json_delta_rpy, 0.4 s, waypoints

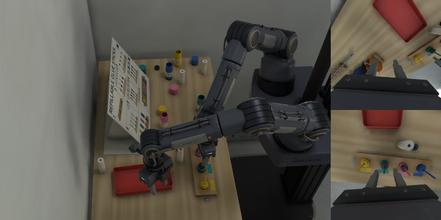R 412 187 93, 0 0 -100, 19 -98 0, 42. L 591 351 182, -9 9 -99, -74 -67 0, 42. Base. Camera 636 1059 1430, -6 -64 -77, -100 7 1

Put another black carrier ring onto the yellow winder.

{"right": {"position": {"x": 17.3, "y": -71.6, "z": 42.1}, "rotation": {"roll": 0.1, "pitch": -0.1, "yaw": -3.1}}, "left": {"position": {"x": -17.9, "y": -48.6, "z": -10.4}, "rotation": {"roll": 0.8, "pitch": 1.1, "yaw": 0.1}}, "base": {"forward": 0.0, "left": -0.1, "turn_left": 0.0}}
